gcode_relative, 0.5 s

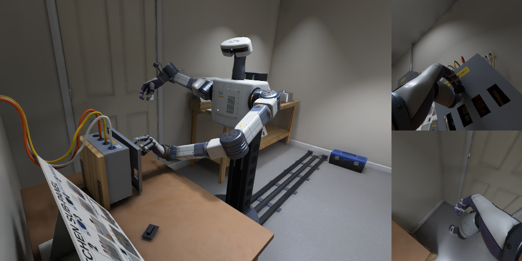R 449 -360 297, 48 13 -87, 26 -97 0, 32, tips 15 23 124, 23 71 126, 6 70 125, -10 40 65, -21 39 60. L 695 -6 149, 99 5 -16, -15 -8 -99, 20, tips 17 -27 124, 23 -62 125, 5 -62 125, -10 -43 56, -22 -41 51. Base. Camera 989 719 497, -63 -71 -32, -76 65 4

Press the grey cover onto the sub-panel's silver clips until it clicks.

T2 G91 G1 X19.0 Y0.9 Z-1.1 A0.2 B0.7 C0.1 S5.4
T2 M100 (thumb) -1.3 -0.7 -0.8
